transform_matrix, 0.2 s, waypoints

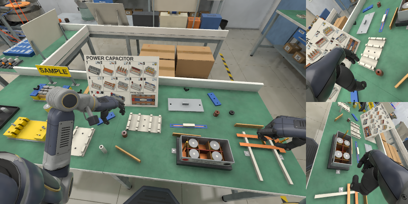R 332 -378 208, 0 0 -100, 41 91 0, 13, tips 17 27 106, 17 66 108, 6 44 74, -10 40 66, -22 40 59. L 412 217 152, 1 0 -100, -78 63 -1, 62, tips 15 -8 124, 23 -85 126, 6 -85 125, -10 -40 66, -21 -39 60. Base. Head 6 50. Camera 109 8 647, 64 7 -77, 11 -99 0
right matrix: -0.910 0.414 0.002 0.332 0.414 0.910 0.001 -0.378 -0.001 0.001 -1.000 0.208; gripper: 0.013; thumb: 0.017 0.027 0.106; index: 0.017 0.066 0.108; middle: 0.006 0.044 0.074; ring: -0.010 0.040 0.066; little: -0.022 0.040 0.059
left matrix: -0.625 -0.780 0.010 0.412 -0.780 0.625 -0.004 0.217 -0.003 -0.010 -1.000 0.152; gripper: 0.062; thumb: 0.015 -0.008 0.124; index: 0.023 -0.085 0.126; middle: 0.006 -0.085 0.125; ring: -0.010 -0.040 0.066; little: -0.021 -0.039 0.060
base: 0.000 0.000 0.000
head: 0.110 0.874

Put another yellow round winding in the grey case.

right matrix: -0.910 0.414 0.001 0.332 0.414 0.910 0.001 -0.378 -0.001 0.001 -1.000 0.208; thumb: 0.018 0.027 0.106; index: 0.018 0.066 0.107; ring: -0.010 0.040 0.065; little: -0.021 0.040 0.059
left matrix: -0.525 -0.851 0.009 0.424 -0.851 0.525 0.001 0.279 -0.006 -0.007 -1.000 0.143; thumb: 0.015 -0.008 0.125; middle: 0.006 -0.086 0.125; ring: -0.010 -0.041 0.065; little: -0.021 -0.039 0.059
